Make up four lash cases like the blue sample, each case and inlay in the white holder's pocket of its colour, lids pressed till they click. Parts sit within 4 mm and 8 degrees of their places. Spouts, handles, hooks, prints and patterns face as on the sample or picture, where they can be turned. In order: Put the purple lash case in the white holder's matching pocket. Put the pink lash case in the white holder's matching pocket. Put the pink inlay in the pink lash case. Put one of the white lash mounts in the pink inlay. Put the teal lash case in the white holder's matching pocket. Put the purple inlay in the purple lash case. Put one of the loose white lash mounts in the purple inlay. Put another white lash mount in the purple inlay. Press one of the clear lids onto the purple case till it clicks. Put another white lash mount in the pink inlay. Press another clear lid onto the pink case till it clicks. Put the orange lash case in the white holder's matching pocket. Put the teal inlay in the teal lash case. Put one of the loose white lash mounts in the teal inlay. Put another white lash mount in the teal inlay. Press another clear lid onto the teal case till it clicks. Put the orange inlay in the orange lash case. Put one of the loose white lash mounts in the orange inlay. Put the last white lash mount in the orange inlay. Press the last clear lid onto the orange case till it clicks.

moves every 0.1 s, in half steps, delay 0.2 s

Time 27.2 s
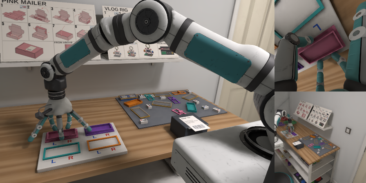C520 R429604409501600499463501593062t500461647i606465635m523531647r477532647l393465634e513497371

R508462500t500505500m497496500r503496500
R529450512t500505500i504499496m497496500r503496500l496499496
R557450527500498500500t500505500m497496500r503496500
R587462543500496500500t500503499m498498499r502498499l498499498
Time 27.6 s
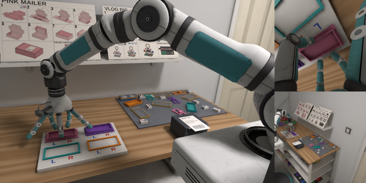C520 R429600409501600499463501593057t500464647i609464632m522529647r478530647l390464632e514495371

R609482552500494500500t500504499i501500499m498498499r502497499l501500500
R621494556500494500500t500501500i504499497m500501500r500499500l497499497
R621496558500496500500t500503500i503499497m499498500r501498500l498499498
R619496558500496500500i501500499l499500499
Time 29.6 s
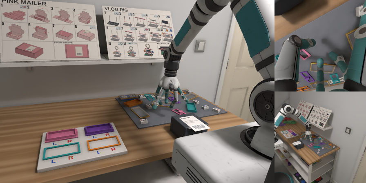C520 R547593467499600499447500585047t500469646i612463630m519526647r482525646l391465633e570466391

R541536520
R516524507
hold
hold
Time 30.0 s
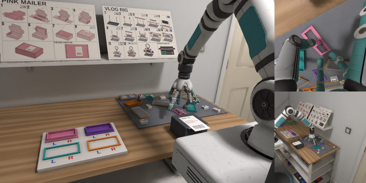C520 R564599476499600500445500583047t500469646i612463630m518526647r482525646l391465633e576471398

hold
hold
hold
R500500498
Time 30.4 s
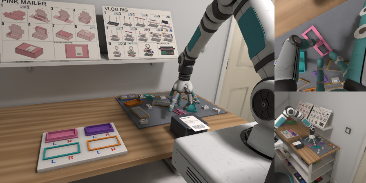C520 R564600476500600500445500583047t500469646i612463630m518526647r482525646l391465633e576471399

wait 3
R507506494
R510512492
R509516492
R505518495
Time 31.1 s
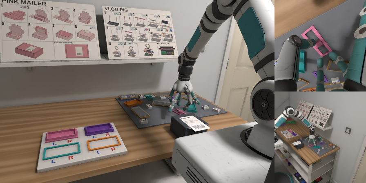C520 R565601476500600500445500583047t500469646i612463630m518526647r482525646l391465633e576471399

R502516498
R502512500
R502508500
R502506500
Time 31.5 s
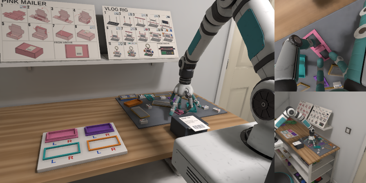C520 R566605474500600500445500583047t500469646i612463630m518526647r482525646l391465633e577473400

hold
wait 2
Rt500503501m498497500r501498501l496498496
Rt500504501m497495500r502496501
Rt500505500
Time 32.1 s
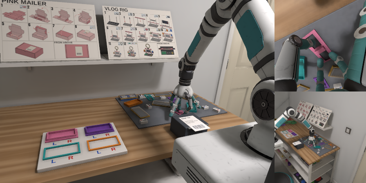C520 R566606475500600500445500583047t500469646i612463630m518526647r482525646l391465633e577473401

Rt500506500m497495500r503495500
Rt500506500m496495500r504495500
Rt500505500r504495500
Rt500506500m496495500r504495500
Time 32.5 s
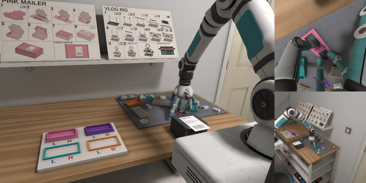C520 R566606475500600500445499583036t500474647i612463630m516521647r484521647l390464632e577473401

Rt500506500m496495500r504495500
Rt500506500m496495500r503495500
Rt500500499m496495499r504495499
Rm496495499r504495499
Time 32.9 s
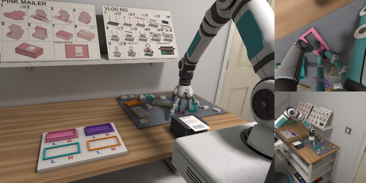C520 R566606475500600500445500583022t500481647i612463630m511515647r489515647l390464632e577473401

Rm497495500r503496500
Rm497496500r503496500
Rm497496500r503496500
Rm495494501r504496500
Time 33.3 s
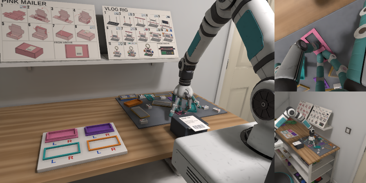C520 R566606475500600500445500583013t500481646i612463630m507510647r493510647l390464632e577474401

Rr505495502
Rt500503499m496496498r504497500
Rt500505498i497501502m496498495r502500497l500501500
Ri496502504r502500495l502501501
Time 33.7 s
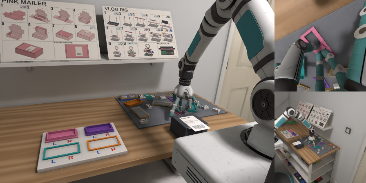C520 R566606475500600501445499583009t500480647i612463630m507506650r494505649l390464632e577473401

Rt500504498i494502505l502501502
Ri494502505
Ri496501503l499500499
Ri496501503
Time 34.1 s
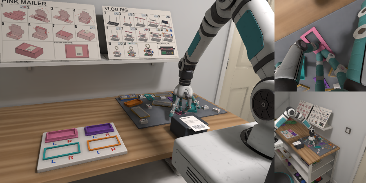C520 R566606475500600500445500583008t500482646i609465633m507507648r494506647l394466635e577474401

Ri497501502
Ri497501502l502500502
Rl504501502
Rl503501502
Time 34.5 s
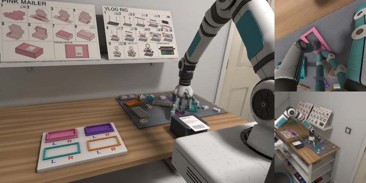C520 R566606475500600500445500583009t500482646i603466637m507507648r494507647l393466635e577474401

hold
Rl502500501
hold
Rt500501500m498498499r501499499l501500501
Rt500501500m500499500r500499500l498500499
Rt500499500m500501500r500501500
Rm500501500r500501500
Rt500499500m501501500r499501500
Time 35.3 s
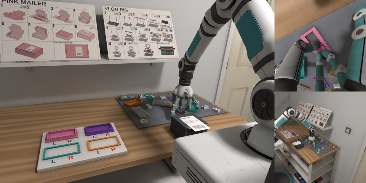C520 R566606475500600500445500583009t500481646i602467638m507507648r493507647l397466637e577474401

Rt500498500r499501500
Rt500495500i501500500m503504499r497504500
Rt500494500i506498496m505508499r494509500l495498496
Rt500497500i508498494m506510498r493511499l493498494
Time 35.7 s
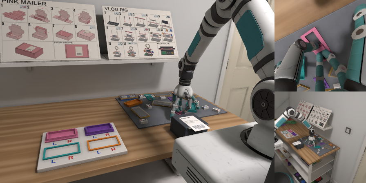C520 R566606475500600500445500583012t500480646i602467638m508508648r493508647l397467637e577474401

Ri506498494m504507500r496507500l493497494
Rt500502500i504499496m501503500r499503500l495498496
Ri504499496l497499497
Rt500503500i506498494
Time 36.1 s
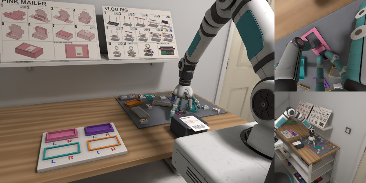C520 R566606475500600500445500583029t500475646i609465633m513517646r487517646l391465632e577474401

hold
Ri504498496l496499496
R502488498t500496500m503504500r497504500l496499496
R502472498t500492500i504499496m505507500r495507500
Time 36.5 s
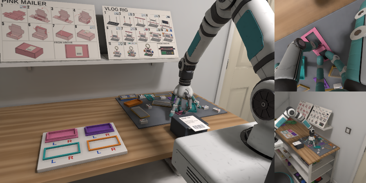C520 R566606475500600500445500583027t500478646i609465632m512517646r487517646l391465633e577474401

R502466498t500491500m506508500r495508500l496499496
R500472500l496499496
R500484500
Rl496498496
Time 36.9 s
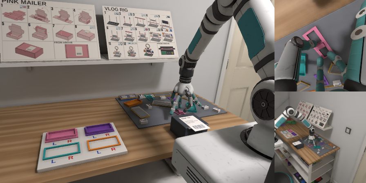C520 R566602475500600500445499583040t500471646i610464632m516523646r483523646l390465632e577471399

R502496498
hold
Rl498499498
Rl499500499
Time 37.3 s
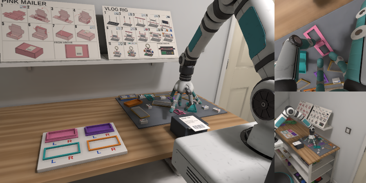C520 R566600475500600500445500583047t500469646i610464632m519526646r482526646l389464631e577471398

R502502498t500501500i503499497m499499500r500499500
R501518496500504500500t500505500m497496500r502497500
R502532491500508500500
R503530493t500505500m497496500r502497500
R502518498t500505500m497496500r502497500
